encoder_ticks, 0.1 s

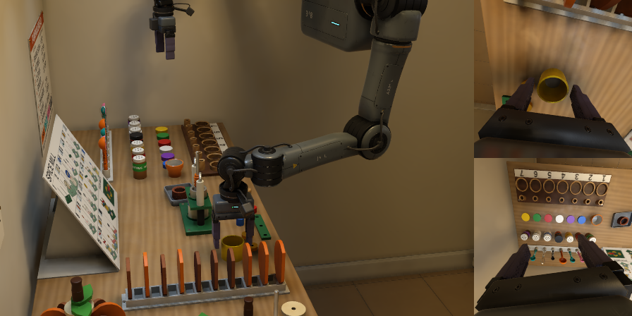R joints -13 120 -13 110 -54 18 117, 361 -534 344, 0 0 -100, 0 100 0, 94. L joints 4 0 1 86 -36 -90 -69, 445 210 46, 1 0 -100, 97 -24 0, 72. Torso joints 678. Base. Camera 1014 1463 868, -38 -83 -40, -91 41 1
1896,3416,1905,3305,1430,2257,3376,94,2097,2052,2060,3024,1642,1027,1262,72,678,0,0,2048

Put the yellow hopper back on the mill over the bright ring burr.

1896,3416,1905,3305,1430,2257,3376,94,2097,2052,2060,3024,1642,1027,1262,32,678,0,0,2048
